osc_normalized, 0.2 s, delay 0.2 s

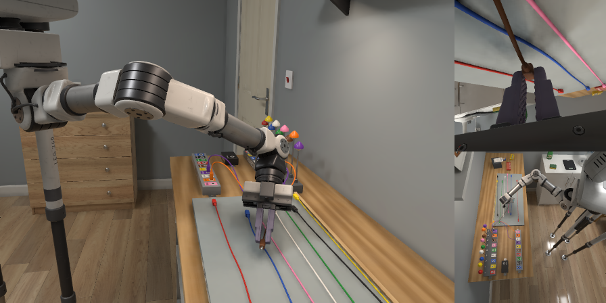R 797 -58 57, 0 -71 -71, 100 0 0, 11. Base. Camera 837 -734 442, -18 95 -28, 98 19 3

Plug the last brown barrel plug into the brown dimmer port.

[-0.102, 0.195, 0.241, 0.155, -0.008, -0.115, 1.00, 0.000, 0.000, 0.000]
